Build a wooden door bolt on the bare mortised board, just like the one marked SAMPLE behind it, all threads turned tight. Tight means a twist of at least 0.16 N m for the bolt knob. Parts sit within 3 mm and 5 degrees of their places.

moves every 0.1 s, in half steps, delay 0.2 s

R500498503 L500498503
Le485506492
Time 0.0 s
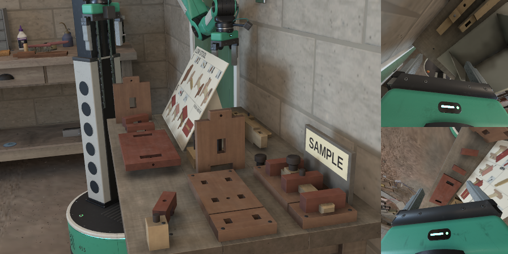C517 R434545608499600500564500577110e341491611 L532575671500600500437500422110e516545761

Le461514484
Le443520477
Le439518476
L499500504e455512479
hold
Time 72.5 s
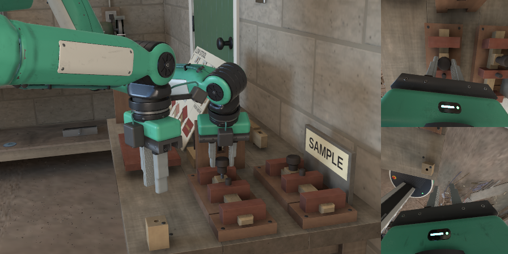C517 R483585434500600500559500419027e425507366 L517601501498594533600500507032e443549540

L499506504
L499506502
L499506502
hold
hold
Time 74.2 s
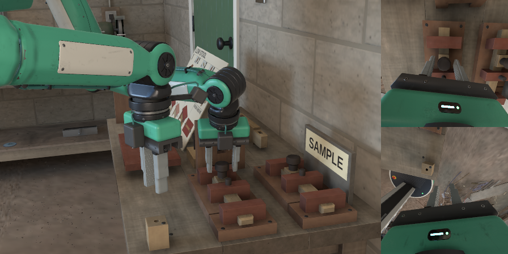C517 R483585434500600500559500419027e425507366 L517605502498597524600500506048e441550543

L500500500471500496500
L500498500481500497500
hold
L497498500
hold
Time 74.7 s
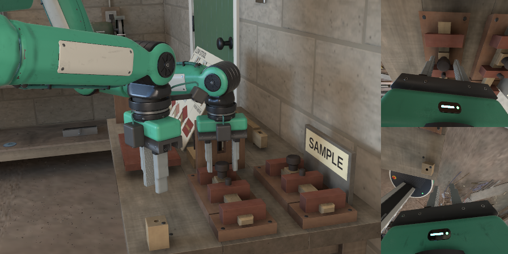C517 R483585435500600500559500419027e425507366 L518605501501600500600499506048e435554548

L499498502500500500460
L499498502500500500460
L497498503500500500460
hold
hold
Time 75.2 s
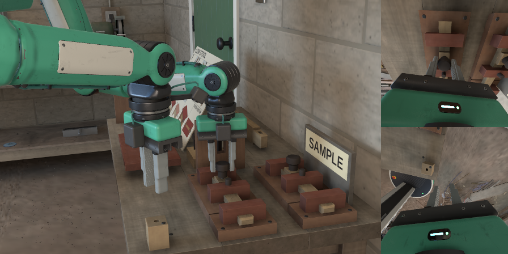C517 R483585434500600500559500419027e425507366 L518605501500600500600500507032e435554548

hold
L499502502
L499504502500508500500
L499504502500550500500
L500504500500596500500
L499502502500618503500e545490558
L499502502502624501500
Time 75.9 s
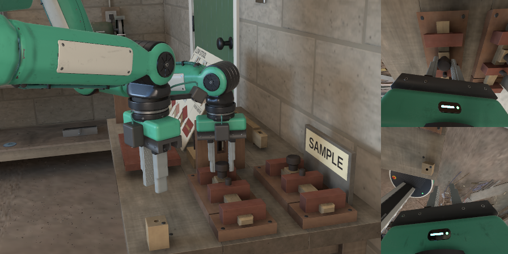C517 R483585434500600500559500419027e425507366 L517605501501600500598499483032e438553553

L497502503500624500500
L496502502500624500500
L496502502502624501500
L496502502502624501500
L495502503502622501500
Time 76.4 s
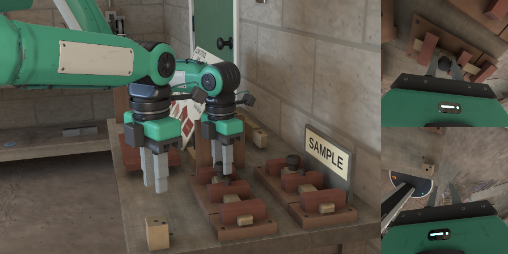C517 R483585435500600500559500419027e425507366 L518605501501600499527499404032e449549567

L495502503503622500500e548468536
L495502503500624500500
L496502505500624500500
L496502505500624500500
L497502503501624498500
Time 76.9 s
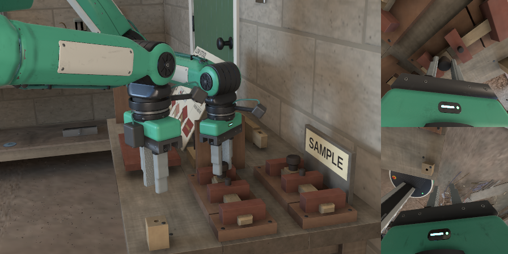C517 R483585435500600500559500419027e425507366 L518605501500600499425500433032e461541576

L497502503501624498500
L497502503500622497500
L499502502498622499500
L500502503498624499500
L500502503500624497500
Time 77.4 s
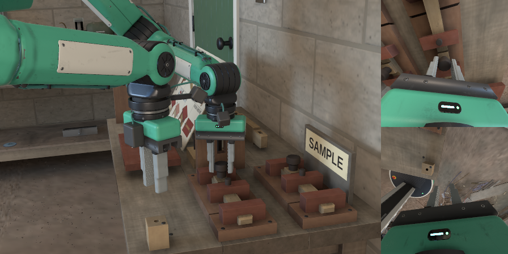C517 R483585435500600500559500419027e425507366 L517605501500600500407500538032e470533580

L499502502498624496500
L498502499497624497500
L498504499496622499500
L498504499496616499500
L498504499496604499500
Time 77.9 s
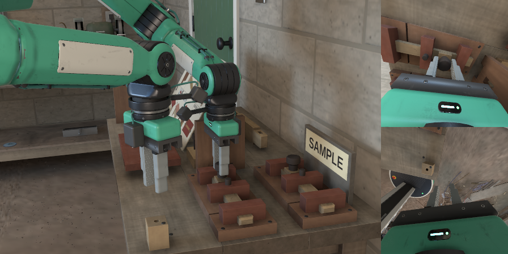C517 R483585435500600500559500419027e425507366 L517605501500600501494499600032e478525582

L498504499497566500500
hold
hold
hold
L497502497498450499510
